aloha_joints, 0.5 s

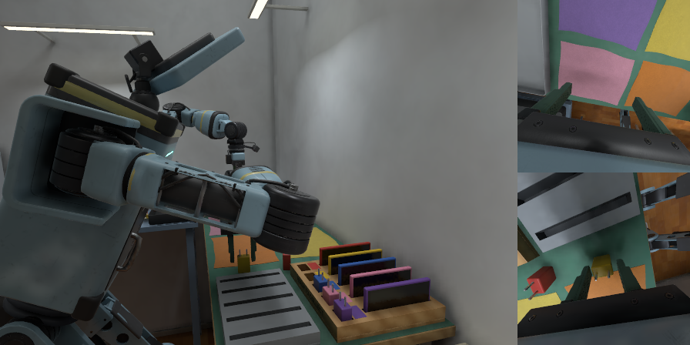R joints 99 20 -90 122 -107 93 18, 340 -30 843, 0 1 -100, -99 12 0, 46. L joints 5 115 20 125 108 -74 42, 387 373 984, 0 0 -100, 0 -100 0, 110. Torso joints 406. Base. Camera 242 -774 1176, 20 97 -13, 98 -20 -3
[0.089, 2.010, 0.347, 2.181, 1.876, -1.291, 0.725, 1.00, 1.726, 0.352, -1.565, 2.126, -1.872, 1.630, 0.309, 0.42, 0.406, 0.000, 0.000, 0.000]

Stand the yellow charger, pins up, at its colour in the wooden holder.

[0.088, 2.010, 0.347, 2.181, 1.876, -1.291, 0.725, 1.00, 1.726, 0.353, -1.564, 2.127, -1.872, 1.631, 0.310, 0.35, 0.406, 0.000, 0.000, 0.000]
